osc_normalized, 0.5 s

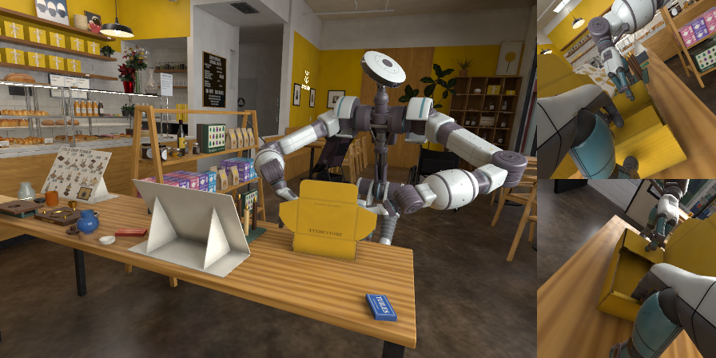R 741 -170 61, 4 -8 -100, -5 100 -8, 47, tips 21 12 153, 21 104 155, 8 54 93. L 701 72 69, 11 -31 -94, -33 88 -33, 35, tips 24 -21 139, 23 -98 141, 9 -54 92. Base. Camera 1881 376 530, -84 -49 -21, -51 86 4

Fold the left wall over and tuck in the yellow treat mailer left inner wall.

[0.000, 0.000, 0.000, 0.000, 0.000, 0.000, 0.20, 0.000, 0.000, 0.000, 0.000, 0.000, 0.000, 0.000, 0.000, 0.000, -0.029, 0.067, -0.043, 0.533, 0.200, -0.006, 0.43, 0.000, 0.000, 0.000, 0.002, 0.019, -0.002, 0.000, 0.000, 0.000, 0.000, 0.000, 0.000]
